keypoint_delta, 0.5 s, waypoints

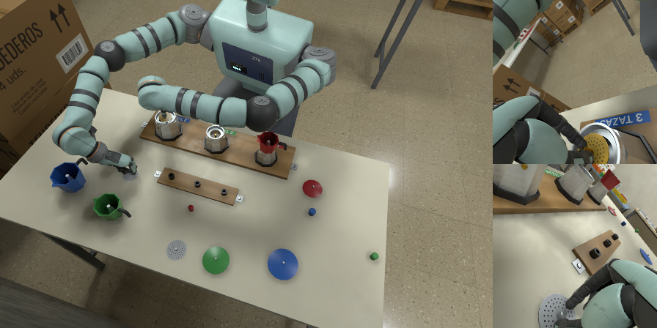R -346 814 494, 0 100 0, 100 0 -9, 7, tips 13 25 104, 13 53 106, 5 37 63. L -244 724 672, 0 100 0, 35 0 -94, 0, tips 13 -30 105, 14 -46 105, 5 -37 61. Base. Camera 821, 4 83 55, 100 -4 0

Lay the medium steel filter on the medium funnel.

R501505500506500500492500501t501503500i501490500m500500500 L500525500502501495499501503t500502500i500498500m500500500 B500500500
